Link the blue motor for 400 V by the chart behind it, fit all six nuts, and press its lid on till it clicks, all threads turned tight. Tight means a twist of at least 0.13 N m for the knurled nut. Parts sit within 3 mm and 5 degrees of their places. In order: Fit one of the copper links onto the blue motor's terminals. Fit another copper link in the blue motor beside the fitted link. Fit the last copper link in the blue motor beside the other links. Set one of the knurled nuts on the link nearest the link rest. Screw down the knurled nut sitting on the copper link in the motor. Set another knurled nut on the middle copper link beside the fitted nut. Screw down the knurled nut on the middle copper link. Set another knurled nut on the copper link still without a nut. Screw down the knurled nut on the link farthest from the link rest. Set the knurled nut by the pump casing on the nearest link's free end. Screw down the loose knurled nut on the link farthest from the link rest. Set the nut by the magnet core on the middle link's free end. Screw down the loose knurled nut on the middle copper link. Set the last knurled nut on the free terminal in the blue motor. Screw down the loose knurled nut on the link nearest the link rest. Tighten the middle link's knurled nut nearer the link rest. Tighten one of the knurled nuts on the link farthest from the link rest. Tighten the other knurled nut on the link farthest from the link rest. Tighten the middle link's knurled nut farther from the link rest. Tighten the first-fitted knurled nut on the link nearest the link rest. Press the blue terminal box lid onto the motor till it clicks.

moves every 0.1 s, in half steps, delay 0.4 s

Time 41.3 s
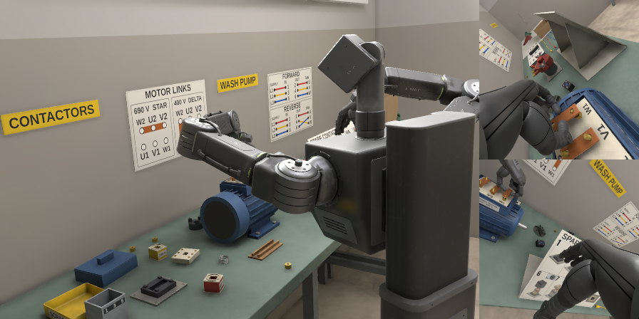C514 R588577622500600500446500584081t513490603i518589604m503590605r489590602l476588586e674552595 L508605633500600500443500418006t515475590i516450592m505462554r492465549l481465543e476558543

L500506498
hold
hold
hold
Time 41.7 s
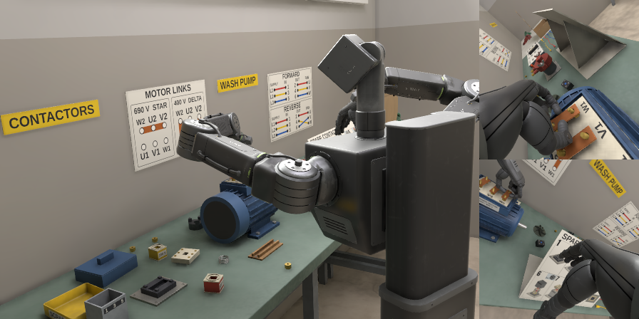C514 R588577622500600500446500584081t513490603i518589604m503590605r489590602l476588586e674552595 L508607633500600500443500418006t515475590i516450592m505462554r492465549l481465543e475559543

Lt501497499i500503499
L499498496t500499500i500501500
Lt500501500i500499500
L499496496t500502500i500498500
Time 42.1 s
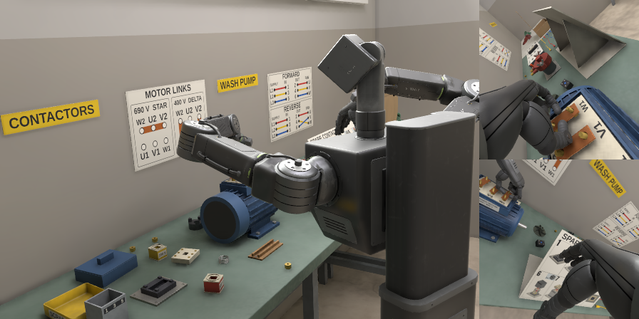C514 R588577622500600500446500584081t513490603i518589604m503590605r489590602l476588586e674552595 L508607633500600500443500418006t515475590i516450592m505462554r492465549l481465543e475559543

L499488496t500503500i500497500e504490501
L499476496t499506500i499493500m500501503r500500502l500501502
L500462498i499492500m500500505r500501504l501502503
L500456498t499503500m500500505r500501503l501502503
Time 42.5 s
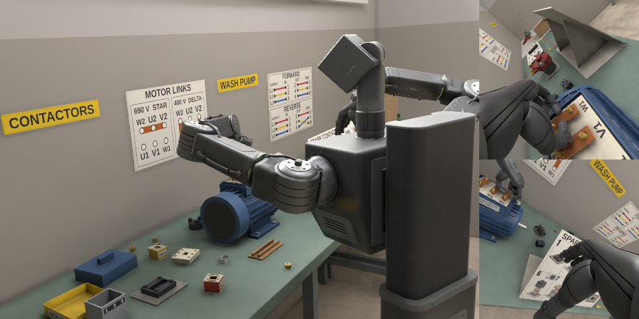C514 R588577622500600500446500584081t513490603i518589604m503590605r489590602l476588586e674552595 L508607633500600500443500418007t515475590i516450592m505462554r492465549l481465543e475559543

L500454498i499497500m500500505l501502503
L499460496r500500502l500500501
L499472496t500499500l500500501
Lm500500501l500500501
